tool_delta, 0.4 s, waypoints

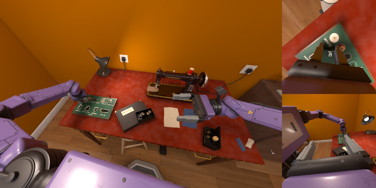R 155 363 226, -100 7 4, 4 -1 100, 94. L -458 661 471, -15 97 20, 83 1 55, 38. Base. Camera 695, 0 78 63, 100 0 0

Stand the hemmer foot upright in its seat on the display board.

L499501481500514500500 B500500500
